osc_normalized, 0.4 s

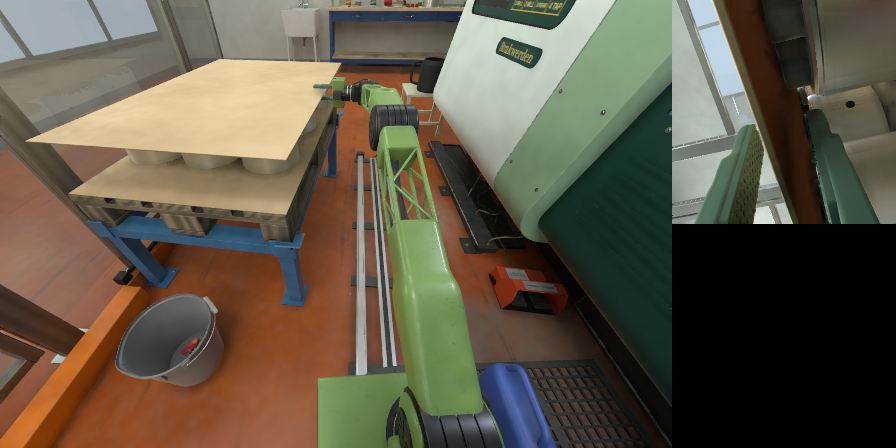R 1208 226 765, 19 98 0, 0 0 -100, 32. Base. Head -3 44. Camera 22 190 1089, 72 -4 -69, -5 -100 0

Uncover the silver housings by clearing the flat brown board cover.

[0.000, 0.000, 0.000, 0.000, 0.000, 0.000, 0.99, 0.000, 0.000, 0.000, 0.000, 0.000]
